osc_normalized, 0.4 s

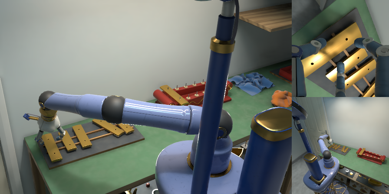R 616 414 74, 35 -2 -94, 39 -90 17, 62, tips 0 -39 147, 34 19 147, -33 20 146. Base. Camera -627 735 1042, 71 -47 -52, -53 -85 4

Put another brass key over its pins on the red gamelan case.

[0.003, -0.012, -0.096, 0.000, 0.000, 0.000, 0.13, 0.000, 0.000, 0.000, 0.000, 0.000, 0.000, 0.000, 0.000, 0.000, 0.000, 0.000, 0.000]
